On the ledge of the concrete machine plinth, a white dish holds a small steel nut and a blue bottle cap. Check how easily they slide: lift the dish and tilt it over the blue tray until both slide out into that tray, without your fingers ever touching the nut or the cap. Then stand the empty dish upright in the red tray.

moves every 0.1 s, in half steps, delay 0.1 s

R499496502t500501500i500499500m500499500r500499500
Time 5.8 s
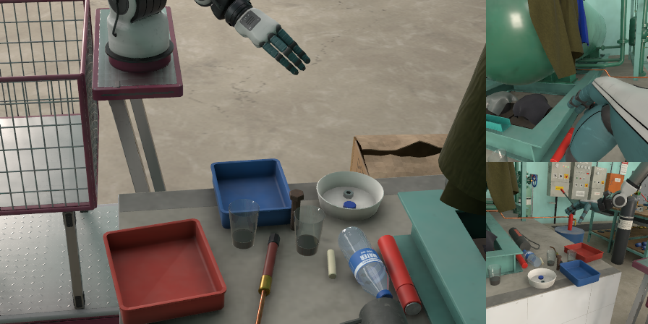C532 R536680641571570495521473406096t515488623i521606624m504606625r487607622e458576713

R500502502t500512501i500488501m500488500r500488500
R504510501498498500500t500512501i500486501
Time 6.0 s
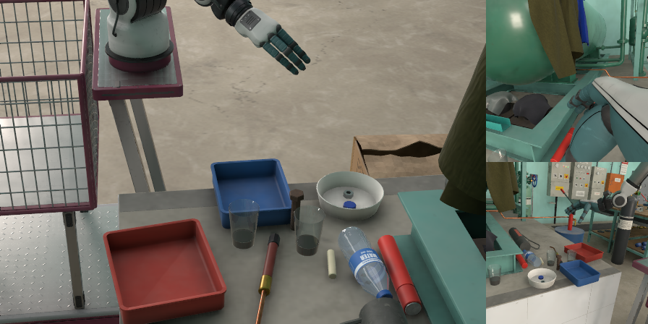C532 R536680641571570496521473406096t515489623i521604625m504605625r487605622e458576713

R515526501493494504500t500514501i500487500m500488500r500489500
R523540501488488509500t500513500i500488500m500488500r500488500
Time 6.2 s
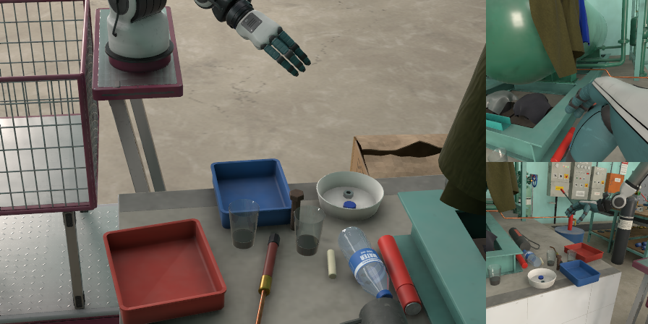C532 R537682641571571495522472406079t515499624i521592625m504595625r487595622e459576712

R531556501484484512500t500512500i500488500m500488500r500488500
R537570499481482513500t500512500i500488500m500488500r500489500
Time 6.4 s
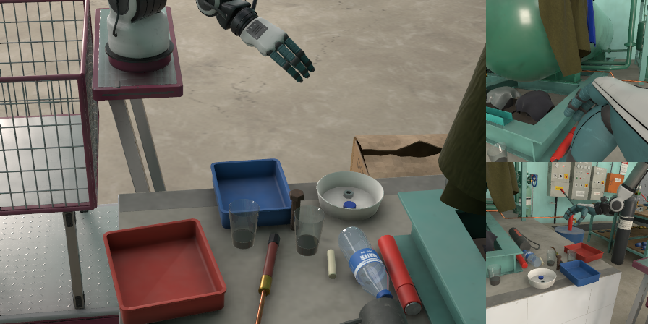C532 R540687641568573495527469409063t515508625i521585625m504587625r488588622e464578708

R541578500479480515500t500511500i500488500m500488500r500488500
R538580505479478515500t500510500i500495500m500489500r500489500
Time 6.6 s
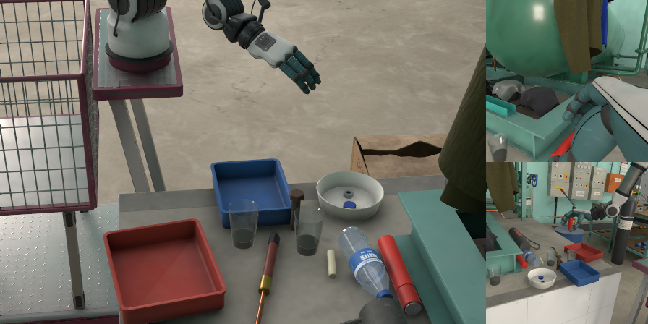C532 R544695641564576494535464414049t515515625i521577625m504580625r488581622e472581702

R533580508479478515500t500502500i500496500m500495500r500495500
R529580509479480515500t500502500i500498500m500497500r500497500
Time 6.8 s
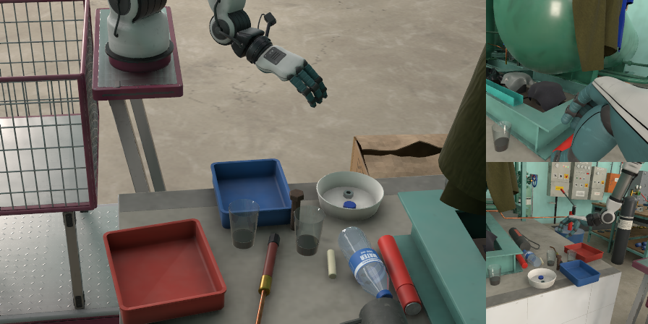C532 R548704641560579494544460420037t515521625i521573625m504573625r488573622e481586696

R526584512477478516500t500503499i500496499
R520584516477478516500t501514497i500491498m500495499
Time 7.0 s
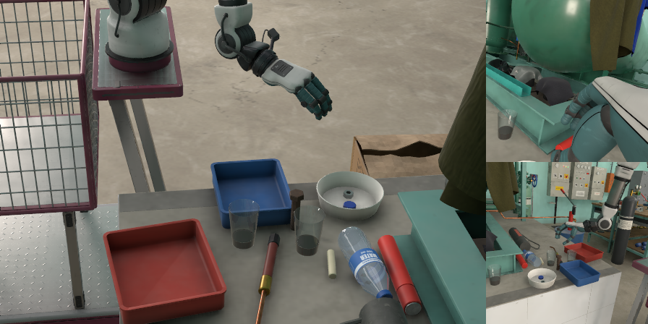C532 R551713642556582492552457427036t515521625i521571625m504572625r488573622e489592692

R515584519479478515500t500505499i500497499m500498499
R512582522479480515500t500497501i500503501m500501500
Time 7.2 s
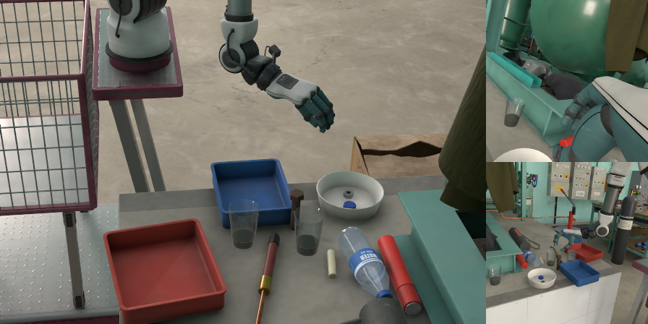C532 R553722643552585489561455435024t516528623i521566624m504569625r488572622e498599688

R505582521479480515500
R501576520481480513500
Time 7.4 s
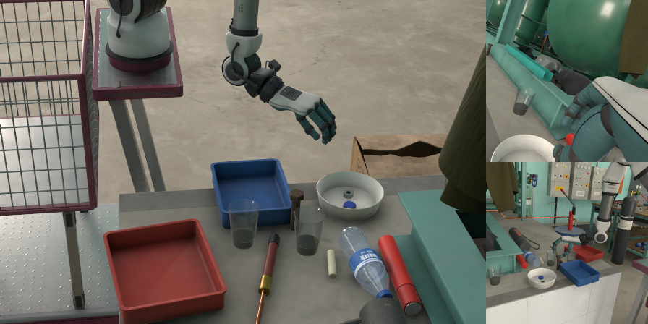C532 R554731646548587487568454443029t515525624i521569625m504570625r488572622e505606686

R499568519483482513500
R499558519484486512500
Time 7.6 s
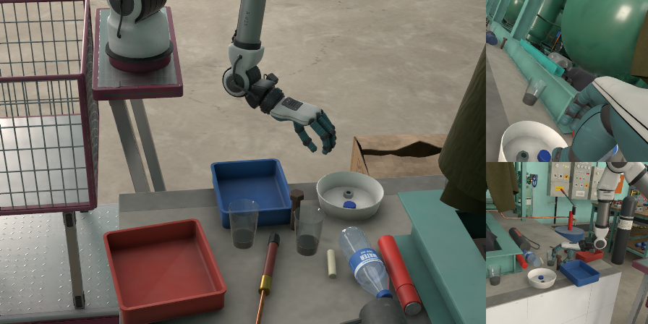C532 R554740647545588484574454451033t515523624i521570625m504571625r488572622e512613684

R496550517488490509500
R495540514493492506500
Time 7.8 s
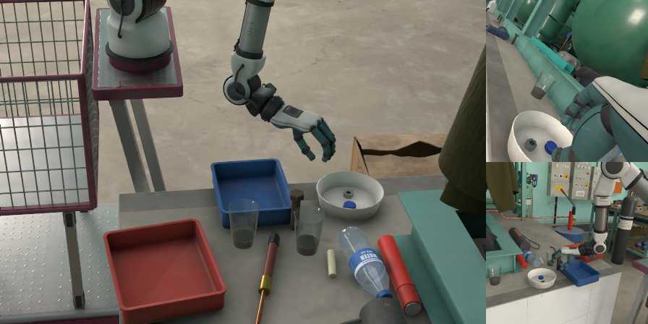C532 R554746649542589481578454458033t515523624i521571625m504571625r488572622e517619683

R496528507
R497516505498498500500
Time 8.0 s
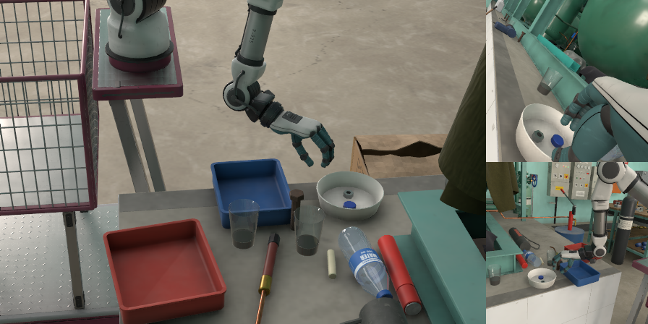C532 R554750650541589480580455460033t515523624i521571625m504571625r488572622e520623683

R497508503
hold
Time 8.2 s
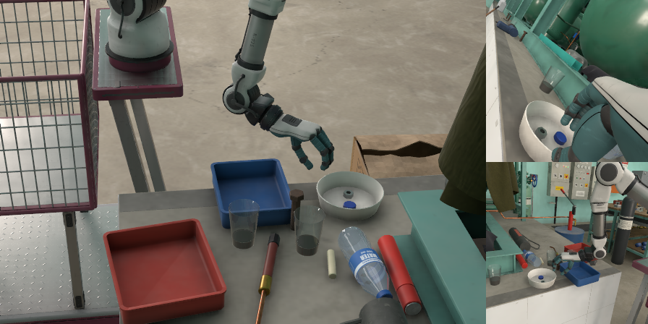C532 R554752650541589480580455461033t515523624i521571625m504571625r488572622e521625682

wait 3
R499494502
R499492502
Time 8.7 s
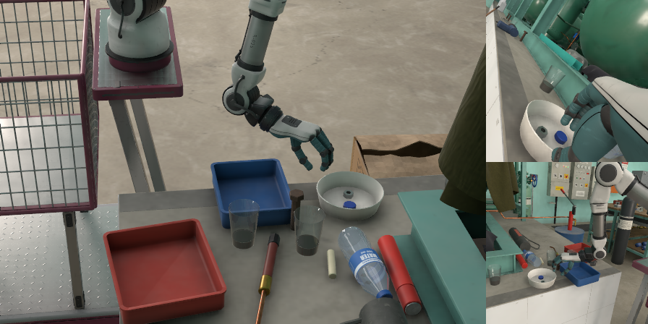C532 R553752650541589480580455461033t515523624i521571625m504571625r488572622e521626682

hold
hold
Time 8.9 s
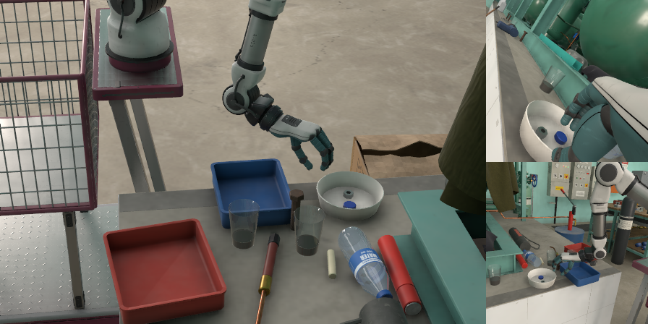C532 R553752650541589480580455461033t515523624i521571625m504571625r488572622e521626682

hold
R502510500t500505500i500495500m500495500r500495500
R506526499
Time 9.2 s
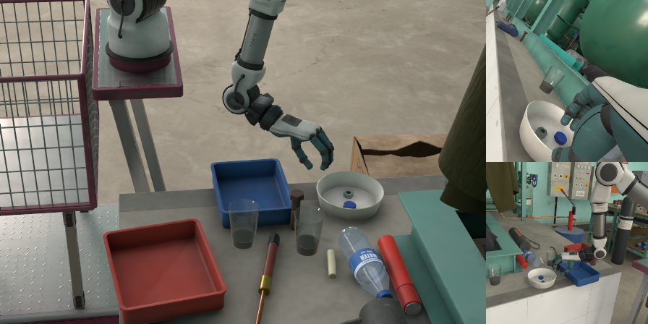C532 R553752650541589480580455461033t515523624i521571625m504571625r488572622e521625682

R510540498t500505500i500495500m500495500r500494500
R510544500500502500500t500505500i500495500m500495500r500494500
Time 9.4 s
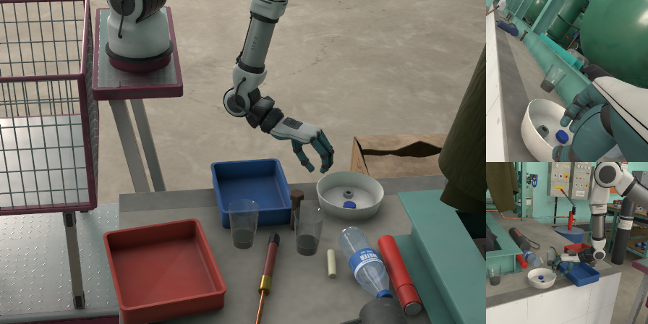C532 R554755650541589480580455461026t515526624i521567625m504567625r488568622e522628681

R510540498t500504500i500495500m500495500r500494500
R508532498t500504500i500495500m500495500r500494500
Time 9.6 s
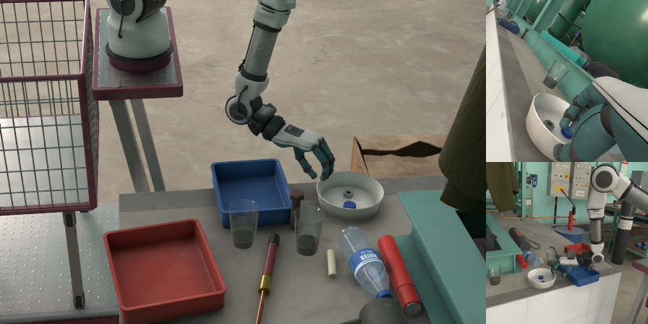C532 R556760650540589480580455461020t515529624i521564625m504565625r488565622e525633680

R504520499t500504500i500495500m500495500r500494500
R502512500t500504500i500495500m500495500r500494500
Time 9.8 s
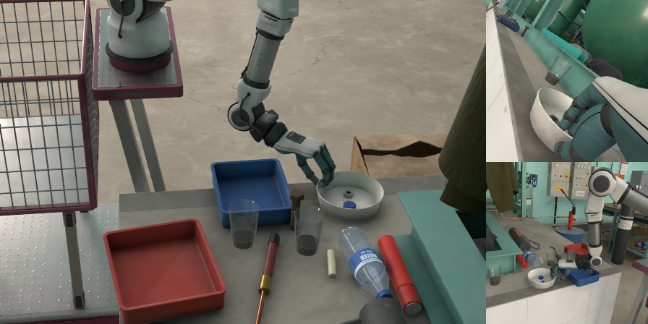C532 R557764649540589480580455460014t515531624i521561626m504561625r488561622e526637679

Rt500505500i500494500m500495500r500494500
Rt499505500i500494500m500495500r500494499
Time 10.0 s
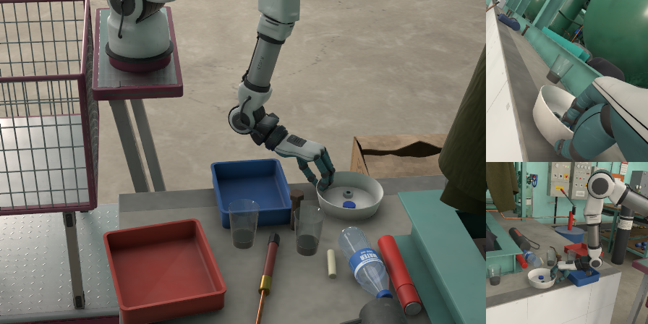C532 R557765649540589480580455460009t516534625i521558626m504558625r487557622e527639679

Rt499505500i500494500m500495500r500498499
Rt500507498i500495498m500498499r500498499
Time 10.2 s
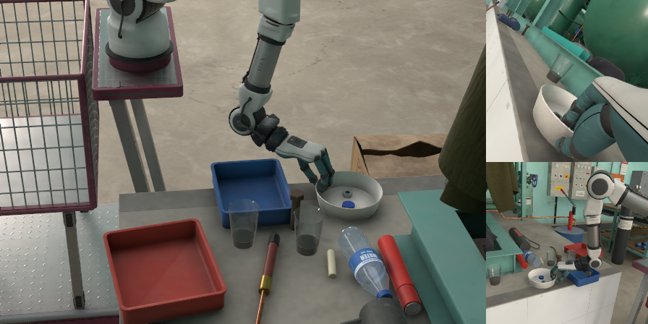C532 R557765649540589480580455460004t515536625i521555626m504555625r487554622e527639679

Rt502521491i499487494m500496497r501496498
Rt504534482i498480489m501493495r501495498
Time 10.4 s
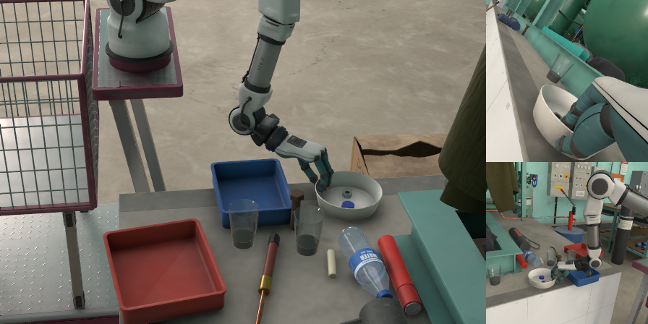C532 R557765649540589480580455460002t515537625i521554627m504552625r487554622e527639679

Rt505536479i498477488m501492495r501494497
Rt504535481i498476488m500491496
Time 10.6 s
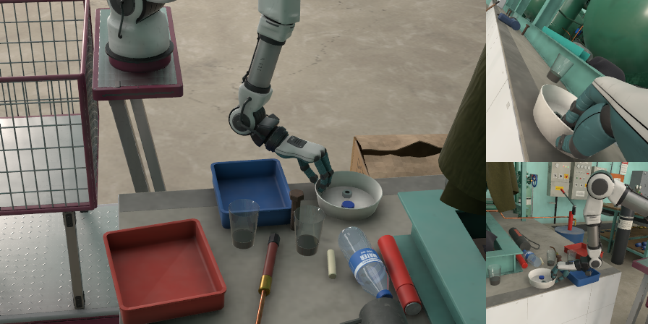C532 R557766649540589480580455460000t516539624i521554626m504552624r487554622e527639679

Ri498476488
Rt503534481
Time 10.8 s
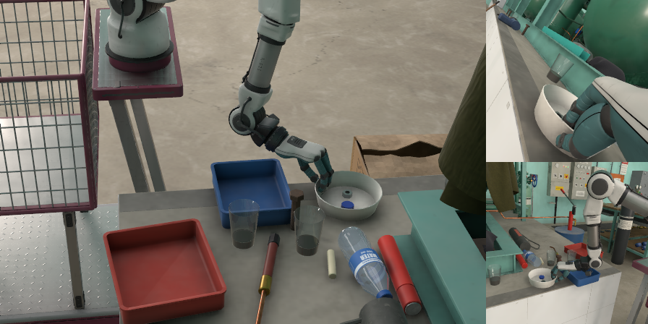C532 R557766649540589480580455460000t517540623i520554626m504551624r487553621e527639679

hold
hold
R499488502
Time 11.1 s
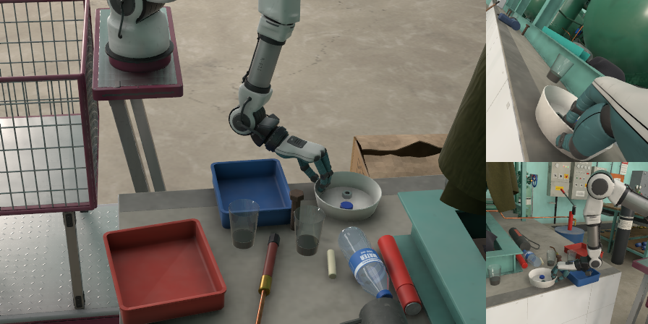C532 R557766649540589480580455460000t517540624i521554626m503551624r488553621e527639679

R499476502
R496456501500498498500
